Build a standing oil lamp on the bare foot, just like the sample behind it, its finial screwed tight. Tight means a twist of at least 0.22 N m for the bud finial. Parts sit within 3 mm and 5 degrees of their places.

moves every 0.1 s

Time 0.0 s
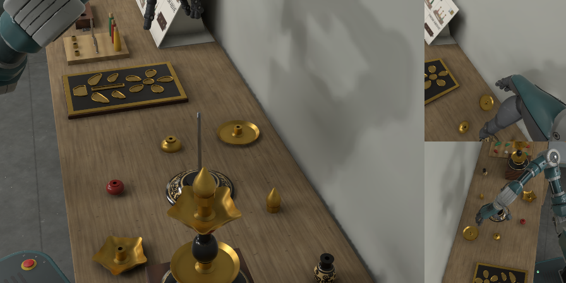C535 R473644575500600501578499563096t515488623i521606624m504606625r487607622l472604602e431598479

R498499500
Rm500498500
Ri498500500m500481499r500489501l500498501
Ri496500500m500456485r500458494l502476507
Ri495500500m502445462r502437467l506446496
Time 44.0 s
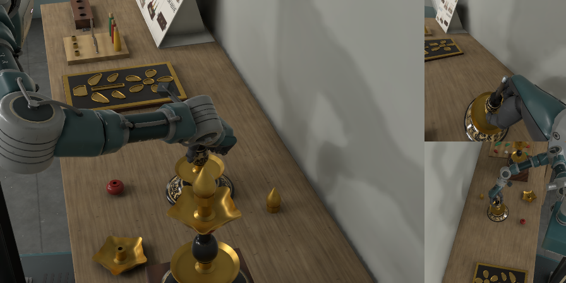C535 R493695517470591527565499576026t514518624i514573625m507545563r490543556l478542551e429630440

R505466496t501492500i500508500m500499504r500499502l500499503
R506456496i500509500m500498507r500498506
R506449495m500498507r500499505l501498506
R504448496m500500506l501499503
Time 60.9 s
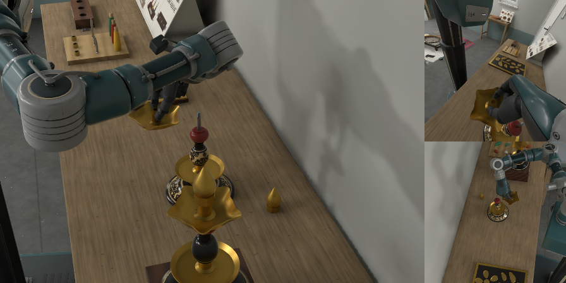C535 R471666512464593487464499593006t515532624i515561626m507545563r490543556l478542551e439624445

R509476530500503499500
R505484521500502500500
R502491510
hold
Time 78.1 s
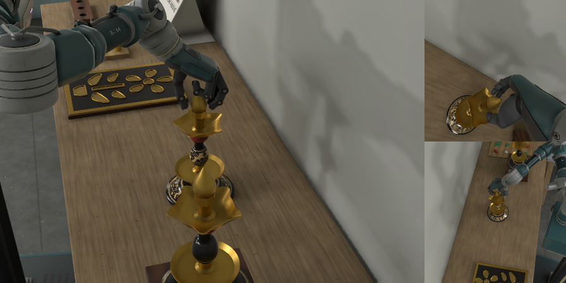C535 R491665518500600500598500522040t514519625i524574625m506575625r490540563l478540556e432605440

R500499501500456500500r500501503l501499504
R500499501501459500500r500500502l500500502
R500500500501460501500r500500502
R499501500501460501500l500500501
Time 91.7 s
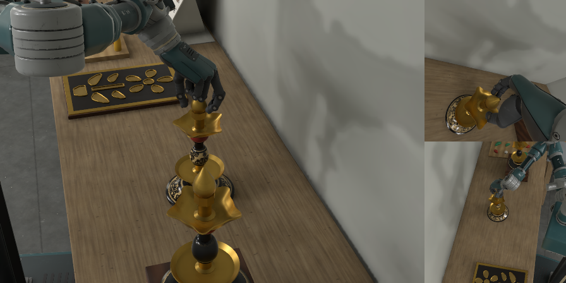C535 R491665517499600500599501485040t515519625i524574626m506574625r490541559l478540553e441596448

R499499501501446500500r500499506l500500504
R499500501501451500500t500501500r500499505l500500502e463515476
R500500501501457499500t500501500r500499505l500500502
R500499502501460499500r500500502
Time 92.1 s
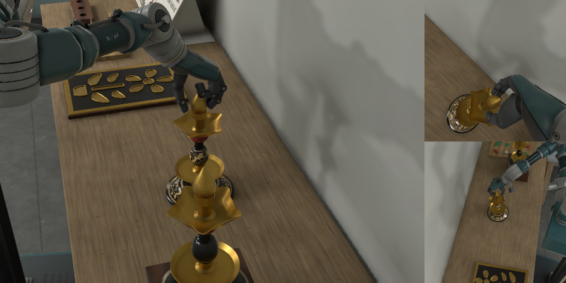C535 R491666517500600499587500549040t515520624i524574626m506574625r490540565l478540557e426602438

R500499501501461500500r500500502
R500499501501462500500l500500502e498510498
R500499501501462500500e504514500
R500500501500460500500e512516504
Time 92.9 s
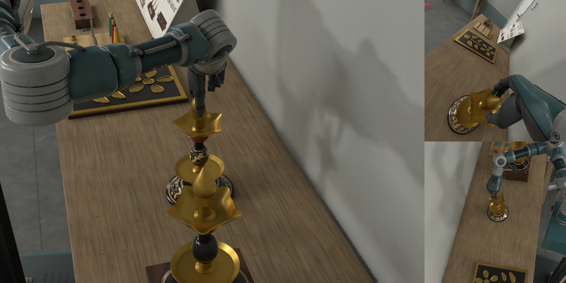C535 R492665517500600500492500600040t515520624i524575626m506574625r490540566l478540560e435611442

R499499502500439500500
R499500502499439500500
R499500502499439501500e539495538
R499499501499439501500
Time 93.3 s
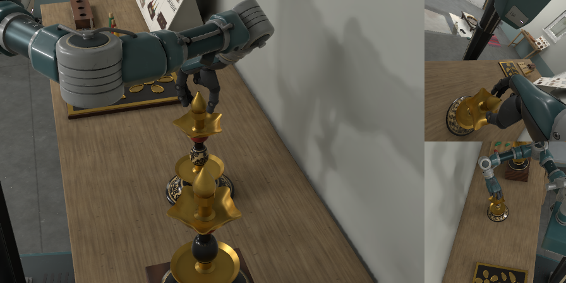C535 R492666518500600501413499550040t515520624i524575626m506574625r490540566l478540560e452612456

R499498501499439500500e530490537
R499499501499440500500e524478535
R499498500498447500500e517467531
R499498499498456500500e511471524
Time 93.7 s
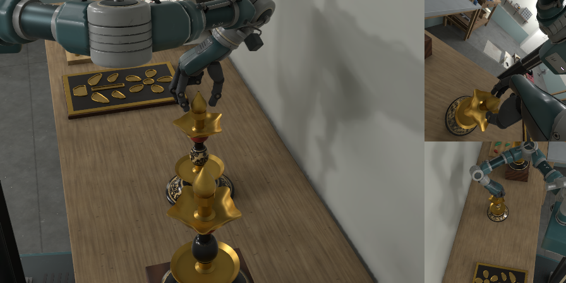C535 R492665518500600502402500481040t515520624i524575626m506574625r490540566l478540560e462604469

R499499499498473499500
R499499500499489499500
R500500500
hold
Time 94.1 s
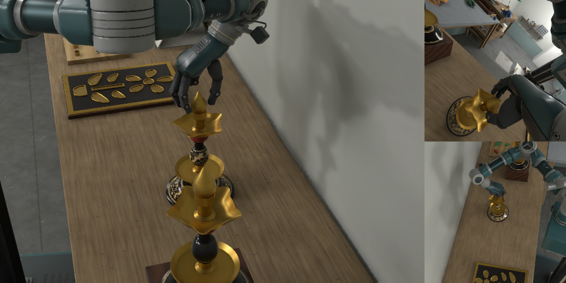C535 R492665518500600501409500458040t515520624i524575626m506574625r490540566l478540560e463600472

Rt500501500i500497499m500499500
Rt500507500i500492499m500493500
Rt500512500i500488500m500489500
R498499501500503500500t500508500i500493500m500493500
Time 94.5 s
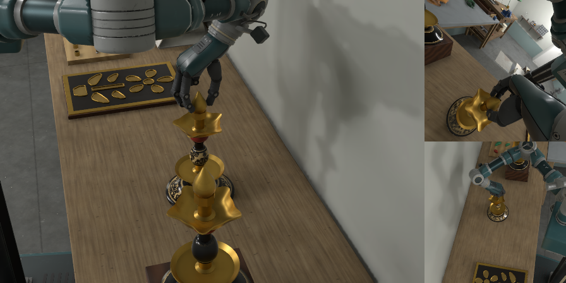C535 R492665518500600500409500458028t515525625i524567626m506568626r490540566l478540560e463600472

R499500501500506500500t500502499i499501500m500500499r500500499l501500499
R499501501500516500500t501507498i499501499m500499498r500500497l501500498
R499500501500527500500t502510497i499499499m500497498l501500497e495503491
R499500500500541499500t502508498i499496499r500500497
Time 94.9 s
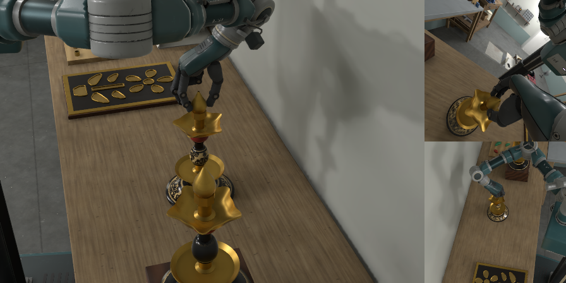C535 R492665518500600500401500485028t515526624i524569625m506569625r490540564l479540557e462601470

R499500500500552499500t502510498i499494499m500494499r500500497l500500498e485504476
R498501500500559499500r500500497l500500498
R498501500500560500500r500500497l500500498e472502465
R498501500500561500500r500500497l501501498
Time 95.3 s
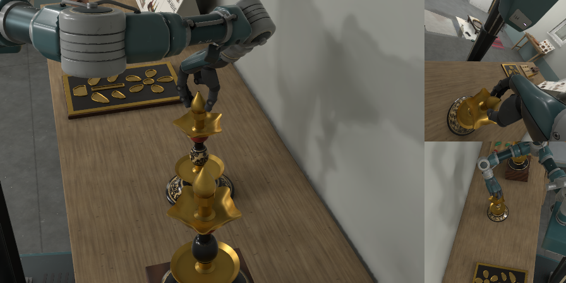C535 R492665518500600500422500563028t514526624i524568625m507569625r491540560l479540555e454602459

R499501500500561499500e461502462
R498501500500561499500r500501497l500501498
R498501500500560499500e456501467
R498501500500555499500
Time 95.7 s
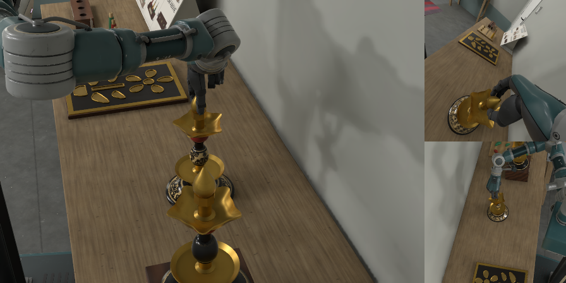C535 R492665518499600499486501599028t514526624i524568625m507569625r491541557l479541553e437603444

R498501500500549499500r499501499l500501498
R498501500500544499500
R498501500500541499500e479497490
R498501501500538499500m499494498r500502499
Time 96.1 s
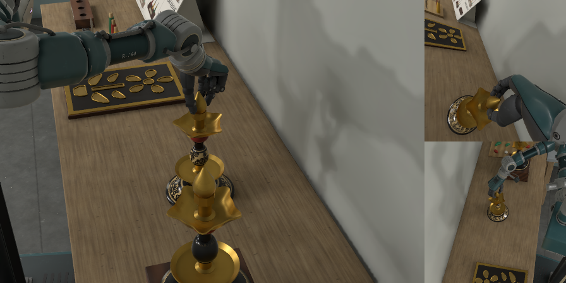C535 R492665517499600500555500584028t515526624i524569625m507569625r490541556l478542551e426602438

R498501501499537499500e490507494
R498501501499538499500e497517497
R498501501499540499500
R498501500499542499500
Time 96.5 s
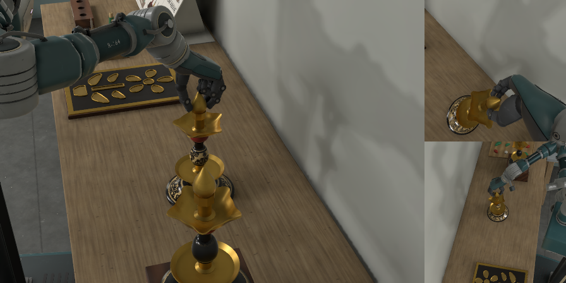C535 R492665518499600501590500543028t515526624i524569625m506569625r490543556l478542551e425605437

R498500501499545499500
R498500501499549499500
R498500501499554499500
R498500501499558500500
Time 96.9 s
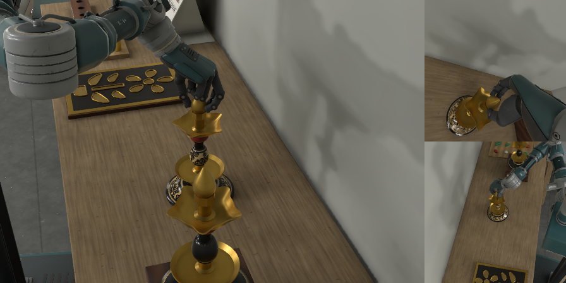C535 R491666518500600501596500473028t516526624i524569625m506568625r490543556l478542551e438603445

R499500501499560500500
R499500501499560500500e545492547
R499500501498555500500e535480544
R499499500498547500500e523475536
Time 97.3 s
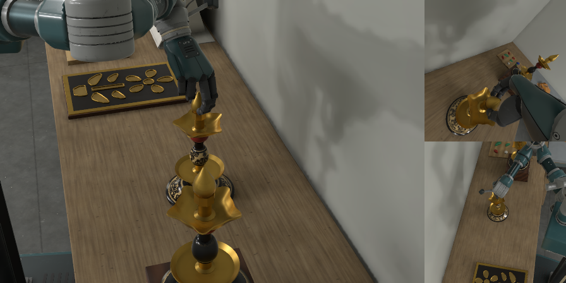C535 R491666518500600501547501412028t516526624i524568625m506568625r490543556l478542551e456598462

R499499500499532499500e512482523
R499499500499515499500
R498499500500504500500t500510498m500496499
hold
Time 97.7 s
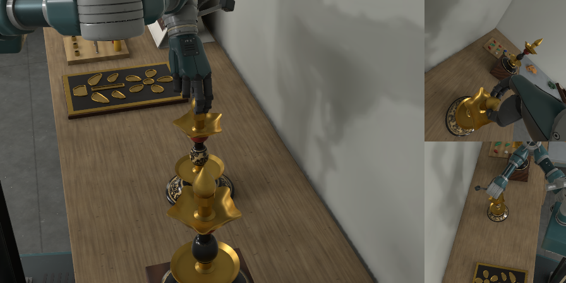C535 R491666518500600500527500404028t515525624i524568625m506568625r490543556l478542551e459593469

hold
R499500501499497500500t500505499i500497499m500498499
R500499501499492500500t500501500i500501500m500500499
R500499501500482500500t500499500m500501500
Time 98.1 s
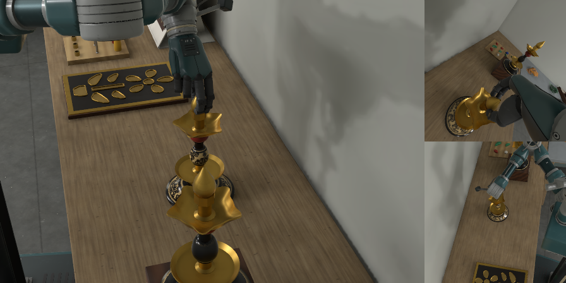C535 R492665518500600500534500406029t516524624i524569625m506568625r490543556l478542551e459593469

R499500500500470500500t500498500i500502500m500502500
R498500500500456500500t500498500i500503500m500503501e477498471
R498500501501446500500t499498500i500503500m500503500
R498499502501440501500t499497500i500503500m500504500
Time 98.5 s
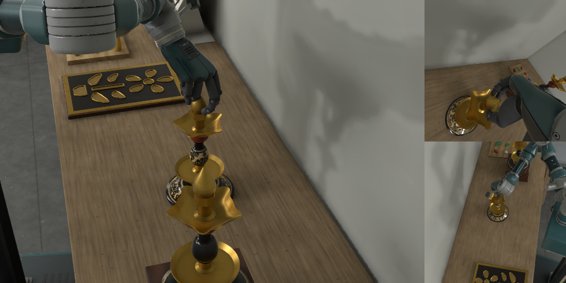C535 R491666518499600500584501446035t516522625i524572625m506571625r490543556l478542551e450593458

R498500501500439500500r500499502l500499501e450514453
R499499502500443499500i500502500r500497503l500498505
R499499502501447500500r500498506l500499504
R500499502501451500500r500499504l501498504
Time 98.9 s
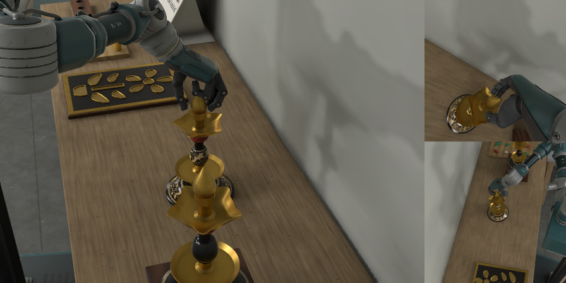C535 R491666518499600499598501521040t515519625i524574625m506574625r490540560l478540555e432599442

R500499501502457500500l501499504
R500499502502461499500r500500502l501499504e482506490
R500499502501462500500r500500502
R500499501501462500500r500500502e498510498
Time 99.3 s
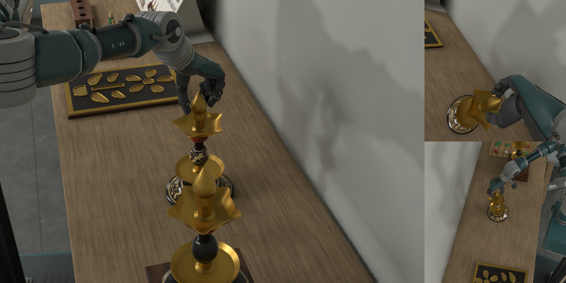C535 R491666518500600499576501565040t515519625i524574625m506574625r490540563l479539558e425602437

R500499501501462500500r500500502l500500501e502516499
R499500500501460500500r500500502e510520503
R499499501500455500500r500500502e517522506
R499499502500451500500
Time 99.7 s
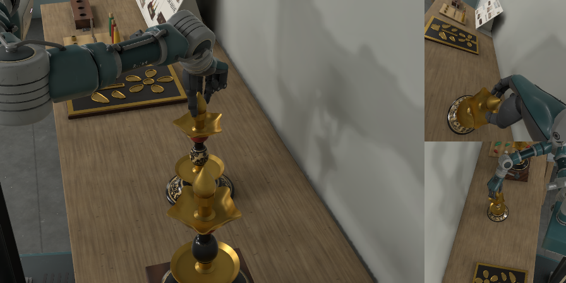C535 R492666518500600499519501598040t515519625i524574625m506574625r490540565l479539559e429609439

R499500502501446500500
R499499502501442500500
R499499501500439501500
R499499501499439501500e542499536
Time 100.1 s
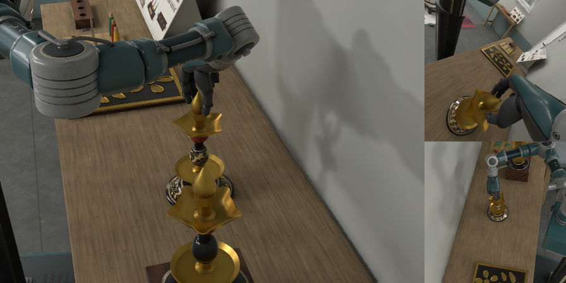C535 R492666518500600501441499581040t515519625i524574625m506574625r490540566l479539559e444612448

R499499501499439500500e539495538
R499499500499439500500e534491538
R499499500499439500500
R500499500499440500500e524481535
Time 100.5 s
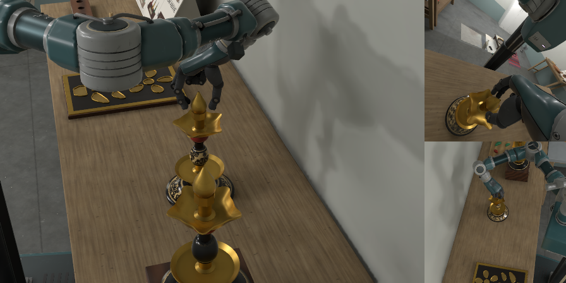C535 R492666518500600502400500508040t515519625i524574625m506574625r490540566l479539559e458610463

R500499500498447500500e517472530
R499498500498456500500e511471524
R498499500498473500500e505482514
R499499499499489500500
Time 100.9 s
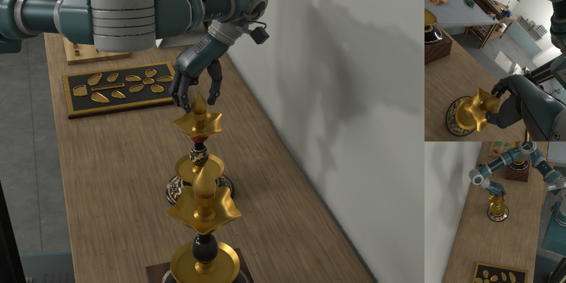C535 R491666518500600500410500457040t515519625i524574625m506574625r490540566l479539559e463600473

hold
hold
Rt500502500i500498500m501499500
R499499502500501499500t500508500i500493500m501493500
